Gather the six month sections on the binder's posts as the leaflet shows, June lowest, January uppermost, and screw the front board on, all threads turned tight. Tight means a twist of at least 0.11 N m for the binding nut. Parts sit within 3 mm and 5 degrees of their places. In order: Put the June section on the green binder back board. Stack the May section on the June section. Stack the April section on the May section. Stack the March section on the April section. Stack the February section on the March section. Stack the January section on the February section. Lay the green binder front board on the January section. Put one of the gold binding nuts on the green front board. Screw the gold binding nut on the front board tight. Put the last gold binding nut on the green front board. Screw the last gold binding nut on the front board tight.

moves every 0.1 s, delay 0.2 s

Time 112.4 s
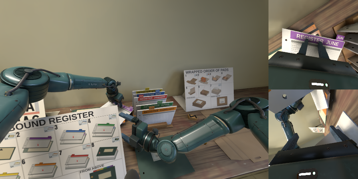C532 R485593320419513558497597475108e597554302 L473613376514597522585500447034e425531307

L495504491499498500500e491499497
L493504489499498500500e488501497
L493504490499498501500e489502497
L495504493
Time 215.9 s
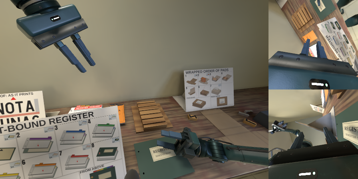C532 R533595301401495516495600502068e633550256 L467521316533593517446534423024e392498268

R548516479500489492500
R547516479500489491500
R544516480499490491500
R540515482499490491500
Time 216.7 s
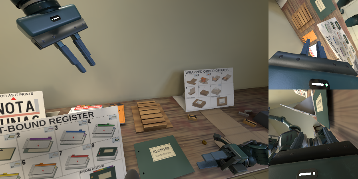C532 R569607285402517488517599502068e637546238 L467521316533593518446534423024e392498268

hold
hold
hold
R498506502
R496512503
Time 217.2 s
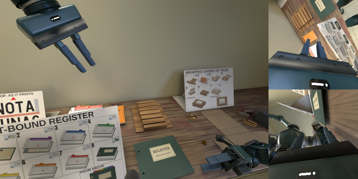C532 R570607285402518487518598502068e637546238 L467521316533593518446534423024e392498268

R495514504
R494513504
R492509502
R490506500
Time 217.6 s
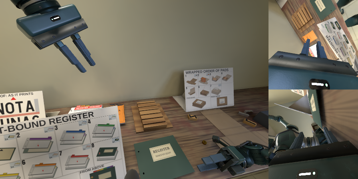C532 R568613286402518487518598502068e636548243 L467521316533593518446534423024e392498268

R489502499
R487502498
R485502498
R485502497500500500500
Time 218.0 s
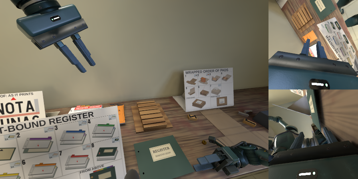C532 R565614287402518487518598502067e636548245 L467521316533593518445534423024e392498268

R485502497
R486502497
hold
R493502498500500501488
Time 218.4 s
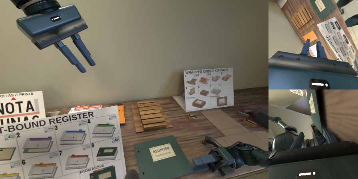C532 R560614286403519487519598503067e636549246 L467521316533593518446534423024e392498268

hold
R497500499500500501478
R500498500500500501500
R500498500500500502481
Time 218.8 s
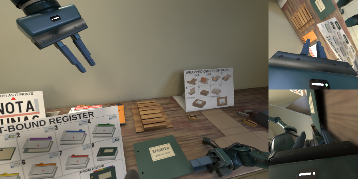C532 R558614285403518487518598502046e636549246 L467521316533593517446534423024e392498268

hold
R499499500500500501482
hold
R499499500500500501482
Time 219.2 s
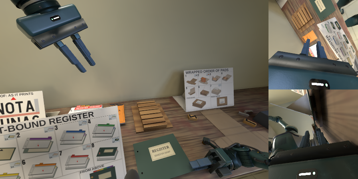C532 R558614285402516487516599502023e636549247 L467521316533593518446534423024e392498268

hold
R500499500
hold
R500499500500500501500
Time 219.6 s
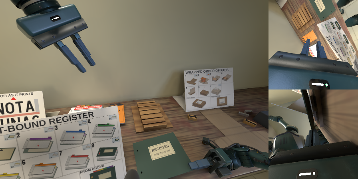C532 R557613285402516487515599502002e635549247 L467521316533593518446534423024e392498268

hold
hold
R500494500
R499488501
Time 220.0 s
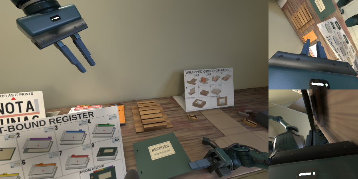C532 R557613285402515487515599502002e635549247 L467521316533593517446534423024e392498268

R494482509502500500500
R489479517503501500500
R492485513502501501500
hold
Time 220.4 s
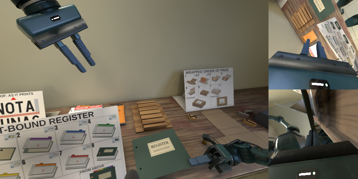C532 R555606289402516488516599504002e636548245 L467521316533593518446534423024e392498268

hold
hold
R491492515502501499500
R483485530503503498500
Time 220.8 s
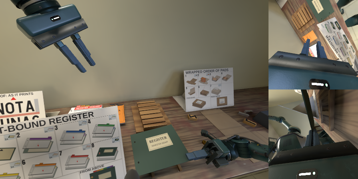C532 R554605290402515489515599505002e636548245 L467521316533593518446534423024e392498268

R477483536503503497500
R474486536502504497500e495498526
R469487535502503497500e491497534
R465488535501503497500
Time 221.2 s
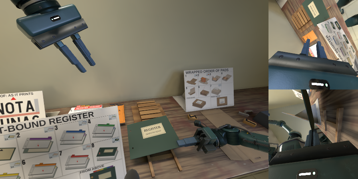C532 R546599303402519493519598508002e635548251 L467521316533593518446534423024e392498268

R461490534500503497500
R459492532500502498500
R457493529500501499500
R455494527
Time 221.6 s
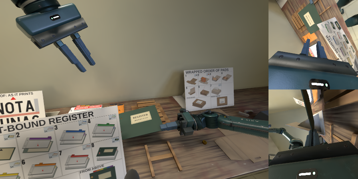C532 R528594319403524497524597507002e628547271 L467521316533593518446534423024e392498268

R453497524
R452498521499500500500
R451500519
R450501517499500501500e463504533
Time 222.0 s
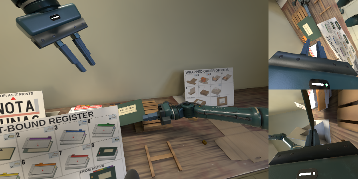C532 R507592330403524497524597507002e615549288 L467521316533593518446534423024e392498268

R449503515499499502500e459507531
R449504514499499502500e459511526
R448505512499499502500
R448506512499499502500
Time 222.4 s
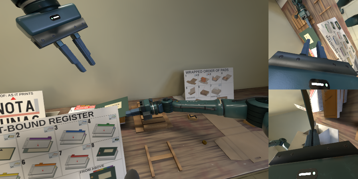C532 R488593336403523495523597506002e603551299 L467521316533593518445534423024e392498268

R448507511499499502500
R448508510499500502500
R449509510499500502500
R451509509499500502500
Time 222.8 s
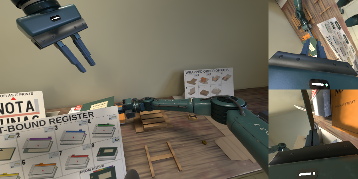C532 R465595341402520493520598504002e583556308 L467521316533593517446534423024e392498268

R457509508
R466509506
R481506504
R494503501500500500500
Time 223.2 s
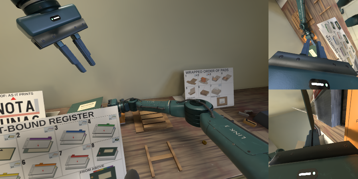C532 R445599344402518492518598503002e561562310 L467521316533593518446534423024e392498268

hold
R501500500
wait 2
R500504501
R500508501500499501500
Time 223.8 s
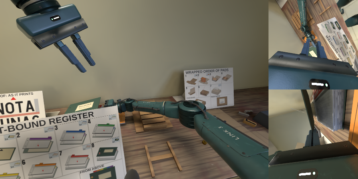C532 R442600344402519492519598503002e555564310 L467521316533593518446534423024e392498268

R499509500
R499507500
R500506500
R501505500
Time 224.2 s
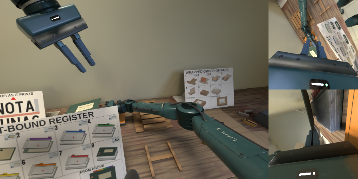C532 R442603345402518491518598503002e554566309 L467521316533593517446534423024e392498268

R500503500
hold
hold
R500501500
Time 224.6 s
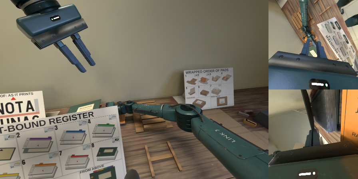C532 R442605345402518491518598503002e553567308 L467521316533593518446534423024e392498268

R500502500500500500540
R500502500500500499540
R500501500500500500540
R500500500501500500540
R500500500500500500539
